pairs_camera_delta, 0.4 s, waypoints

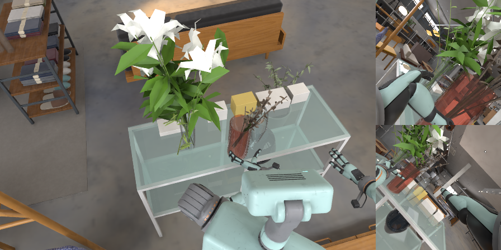R 591 186 1110, -10 19 98, -31 -94 15, 25, tips 47 87 62, 23 121 82, 4 128 86. L 259 114 1280, -7 -80 60, 100 -7 2, 81, tips 13 27 93, 17 -106 93, 3 -107 94. Camera 2037, -6 -61 -79

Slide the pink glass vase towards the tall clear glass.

R: position x=+0 y=+0 z=+0 grip=+1 thumb thumb_x=+0 thumb_y=+0 thumb_z=+0 index index_x=+0 index_y=+0 index_z=+0 middle middle_x=+0 middle_y=+0 middle_z=+0 | L: position x=-1 y=+21 z=+48 rotation rx=-0.9 ry=-0.3 rz=-4.0 thumb thumb_x=+0 thumb_y=+1 thumb_z=-1 index index_x=+0 index_y=+2 index_z=+0 middle middle_x=+0 middle_y=+1 middle_z=+1
